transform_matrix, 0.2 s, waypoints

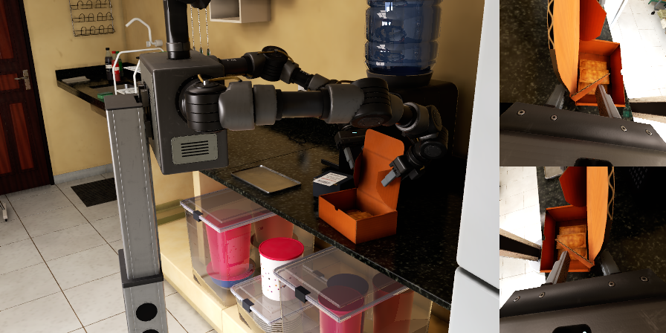R 658 -123 173, -17 64 -75, 97 26 0, 50. L 638 45 174, -1 -67 -74, -100 2 0, 50. Camera -165 -1418 749, 26 91 -33, 96 -29 -3
right matrix: -0.193 0.966 -0.174 0.658 0.720 0.260 0.644 -0.123 0.667 -0.001 -0.745 0.173; gripper: 0.050
left matrix: -0.017 -1.000 -0.012 0.638 -0.741 0.021 -0.671 0.045 0.671 -0.002 -0.741 0.174; gripper: 0.050

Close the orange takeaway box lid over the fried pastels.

right matrix: -0.192 0.966 -0.171 0.659 0.719 0.257 0.645 -0.119 0.668 0.001 -0.745 0.174
left matrix: -0.016 -1.000 -0.009 0.639 -0.740 0.018 -0.672 0.042 0.672 -0.004 -0.740 0.175
